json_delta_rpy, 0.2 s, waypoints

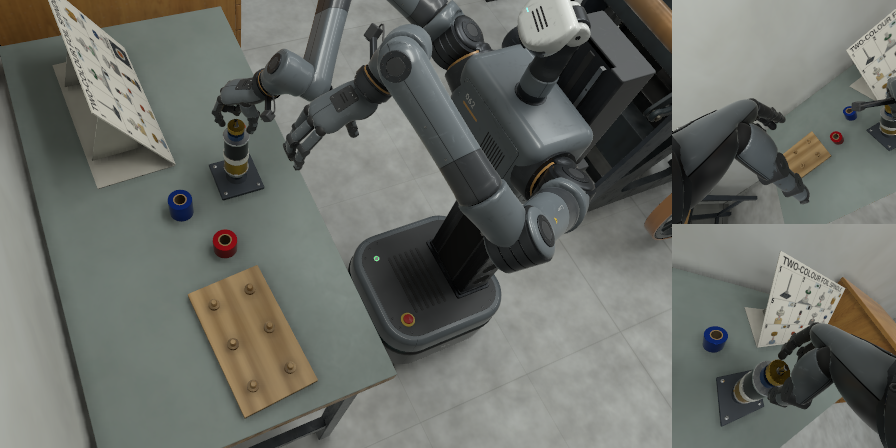R 596 -253 990, 0 1 -100, 71 -70 -1, 29, tips 17 15 124, 26 78 125, 6 44 74, -13 40 67. L 534 13 1235, 0 0 -100, -100 0 0, 96, tips 17 13 122, 29 -106 123, 6 -107 125, -18 -107 121. Base. Camera 880 560 2058, -31 -40 -86, -90 41 14

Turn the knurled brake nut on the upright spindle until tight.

{"right": {"position": {"x": 1.1, "y": 0.4, "z": -0.2}, "rotation": {"roll": 0.1, "pitch": -0.5, "yaw": 27.0}, "thumb": {"thumb_x": -0.3, "thumb_y": 0.2, "thumb_z": 0.0}, "index": {"index_x": 0.4, "index_y": 0.0, "index_z": 0.0}, "middle": {"middle_x": 0.0, "middle_y": 0.0, "middle_z": 0.1}, "ring": {"ring_x": 0.0, "ring_y": 0.0, "ring_z": 0.1}}, "left": {"position": {"x": 0.2, "y": 0.1, "z": -0.1}, "rotation": {"roll": 0.0, "pitch": -0.1, "yaw": 0.0}}}
